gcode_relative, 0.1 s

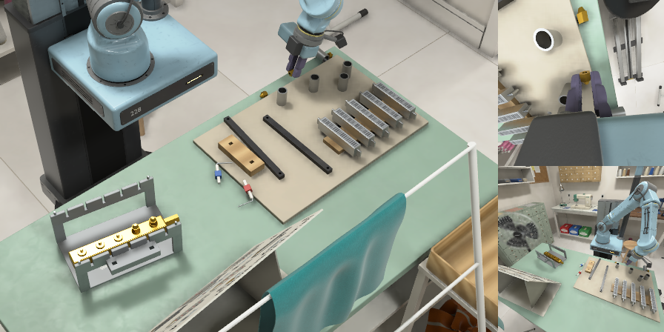R 416 254 58, -4 -27 -96, -99 13 0, 13. Camera 1408 -803 1369, -48 45 -75, 66 75 3

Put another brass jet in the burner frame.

G91 G1 X1.3 Y-15.6 Z5.4 A6.5 B-0.9 C-0.8 S0.0
